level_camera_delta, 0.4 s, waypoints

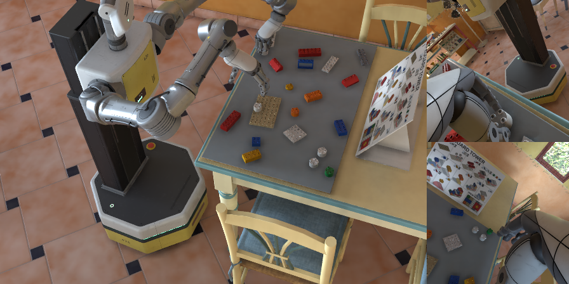R 25 1283 1277, 0 100 0, 91 0 -41, 104, tips 9 -10 133, 25 112 135, 7 113 135, -11 113 131. L 106 1576 1772, 0 100 0, 74 0 67, 15, tips 15 -28 134, 17 -72 135, 7 -47 80, -11 -44 71. Base. Camera 1608, -6 78 63, 100 7 0

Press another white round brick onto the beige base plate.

R500500500500500500500 L501488500500500500485t501480495i502519494m500500494r500500495 B500500500
